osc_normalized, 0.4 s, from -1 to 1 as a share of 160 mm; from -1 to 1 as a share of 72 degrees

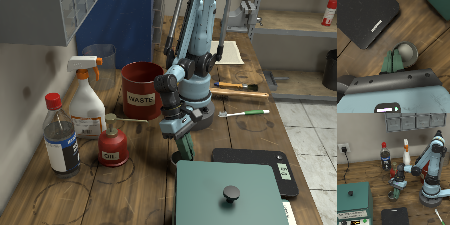R 16 232 43, -34 25 -91, 59 81 0, 7. Camera 74 904 679, 0 -80 -59, -100 -4 4

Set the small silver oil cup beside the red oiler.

[0.048, -0.059, 0.075, 0.000, 0.000, -0.010, 0.99]
